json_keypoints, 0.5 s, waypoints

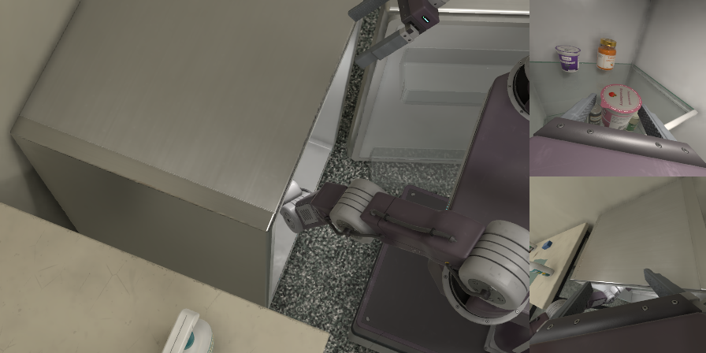R 405 -141 966, 60 49 -63, 38 -87 -32, 110. L 608 -25 545, 78 -50 -39, -54 -84 0, 90. Camera 288 634 2356, 12 -32 -94, -93 -37 1
{"right": {"points": [333.6, -200.7, 1041.8, 381.0, -84.9, 987.2, 430.0, -197.8, 945.3]}, "left": {"points": [515.1, 34.7, 591.6, 579.0, -71.1, 545.4, 637.9, 21.5, 545.2]}}

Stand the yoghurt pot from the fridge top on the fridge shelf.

{"right": {"points": [333.6, -200.5, 1041.8, 381.0, -84.8, 987.2, 430.1, -197.7, 945.4]}, "left": {"points": [415.3, 69.3, 648.5, 475.4, -38.5, 601.7, 537.2, 52.2, 601.1]}}
